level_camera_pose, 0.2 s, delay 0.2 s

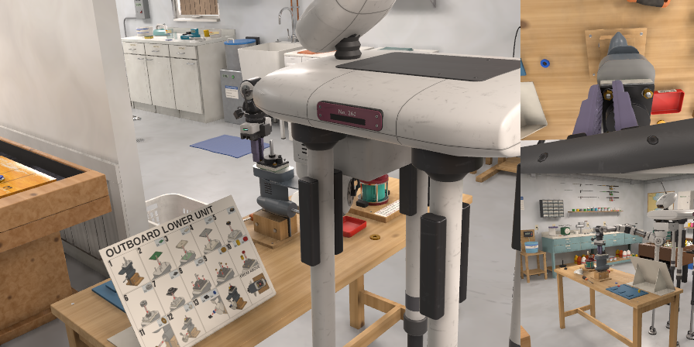R -48 580 1811, 0 100 0, 56 0 83, 14. Base. Camera 858, -2 33 94, 100 7 0
R488645703500600500556500583014 B500500500

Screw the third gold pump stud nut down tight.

R488645702500600500521500598014
